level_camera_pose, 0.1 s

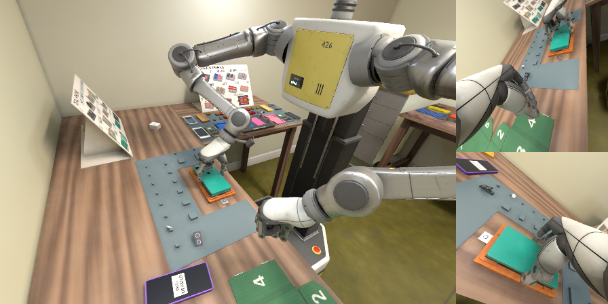R -25 494 599, 0 100 0, -89 1 -45, 51, tips 11 4 134, 17 95 135, 7 48 71, -11 45 64. L 138 435 317, -1 100 0, 94 1 -35, 0, tips 19 -44 122, 20 -58 123, 7 -48 73, -11 -45 65. Base. Camera 528, 4 54 84, 100 -7 0
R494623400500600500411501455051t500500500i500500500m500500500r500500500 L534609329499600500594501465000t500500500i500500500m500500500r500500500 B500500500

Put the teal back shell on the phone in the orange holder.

R494624400500600500411501455036t499507500i500493500m500499501 Lt500499499i501503499m500500499
